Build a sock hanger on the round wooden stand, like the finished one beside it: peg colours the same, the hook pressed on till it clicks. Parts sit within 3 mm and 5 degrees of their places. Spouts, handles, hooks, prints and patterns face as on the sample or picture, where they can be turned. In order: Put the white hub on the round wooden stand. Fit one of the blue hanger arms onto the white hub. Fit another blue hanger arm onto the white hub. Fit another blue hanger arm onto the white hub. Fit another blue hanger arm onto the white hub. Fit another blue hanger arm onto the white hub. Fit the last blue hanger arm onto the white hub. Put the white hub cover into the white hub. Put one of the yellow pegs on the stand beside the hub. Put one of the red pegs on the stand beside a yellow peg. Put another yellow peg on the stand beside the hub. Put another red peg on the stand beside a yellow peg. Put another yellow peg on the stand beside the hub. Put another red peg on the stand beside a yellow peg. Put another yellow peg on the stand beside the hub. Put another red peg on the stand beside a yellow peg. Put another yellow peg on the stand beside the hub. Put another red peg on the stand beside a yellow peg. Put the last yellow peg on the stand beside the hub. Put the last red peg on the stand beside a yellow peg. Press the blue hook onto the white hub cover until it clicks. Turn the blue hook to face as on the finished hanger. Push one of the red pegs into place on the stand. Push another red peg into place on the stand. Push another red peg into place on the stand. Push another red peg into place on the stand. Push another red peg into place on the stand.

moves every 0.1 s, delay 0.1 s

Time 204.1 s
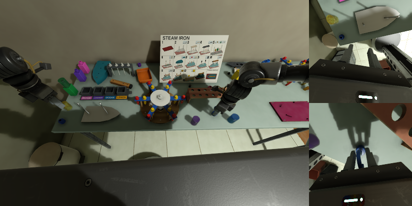C557 R591653329500600500569500573025e635550304 L393607316500600500590500457044e353522274

hold
hold
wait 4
R500490500
R499478500
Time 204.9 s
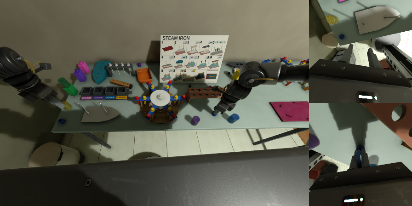C557 R591653329500600500569500573007e636550304 L393607316500600500590500457044e353522274

R491463502500498500500
R481456503500495500500
R464455507500491500500
R449460510500487500500e466471531
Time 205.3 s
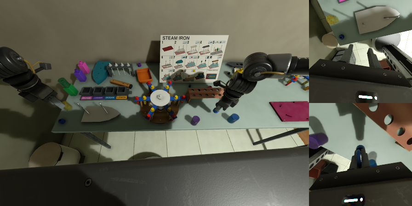C557 R587639330500600500566500575007e633542305 L393607316500600500590500457044e352522274

R438468512499484500500e451472540
R433476513499482500500
R431483513500482500500
R429486513501481500500
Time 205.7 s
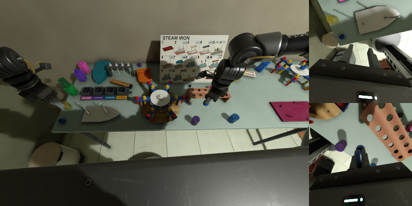C557 R560626335500600500545500589007e613533321 L393607316500600500590500457044e353522274

R430489512500481500500
R429490513500481500500
R429491513500481501500e433492520
R430491512500482501500e434490514
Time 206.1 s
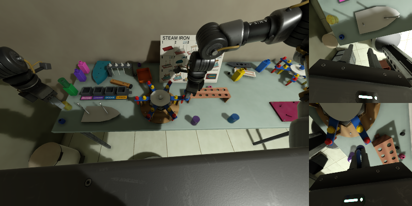C557 R536623340501600500525500597007e588530331 L393607316500600500590501457044e353522274

R435492512500483501500
R443495510501485500500
R459501508501489500500
R475506505501493501500
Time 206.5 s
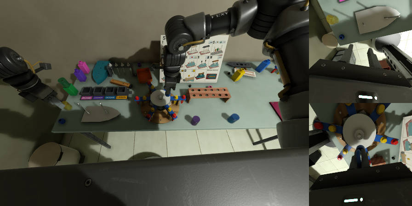C557 R512620344501600500503500600007e566528334 L393607316500600500590500457044e353522274

R490507503500497501500
R497505501
hold
hold
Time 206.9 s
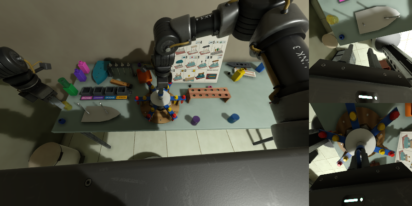C557 R508623345500600500499500600007e563530334 L393607316500600500590500457044e352522274

hold
hold
hold
hold
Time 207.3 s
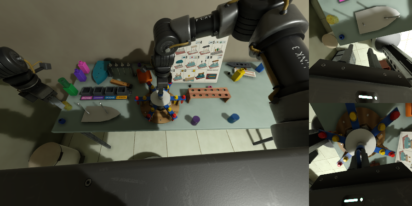C557 R508623345500600500499500600007e563530335 L393607316500600500590500457044e353522274

hold
R501503500
R501506499
R501509499500499501500
